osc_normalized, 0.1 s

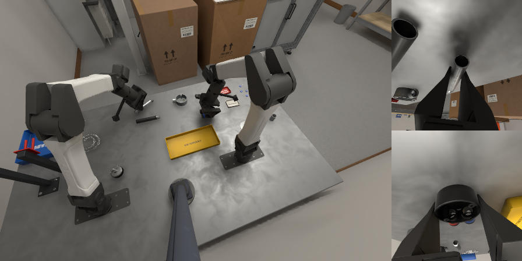R 336 -257 15, 0 34 -94, -100 1 0, 64. L 482 94 14, 25 -39 -88, 87 49 4, 19. Camera -96 -22 630, 48 -17 -86, -33 -94 0

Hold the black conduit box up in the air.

[-0.018, -0.001, 0.022, -0.002, 0.019, 0.000, -0.45, -0.010, 0.004, 0.017, 0.008, 0.017, 0.000, 0.76]
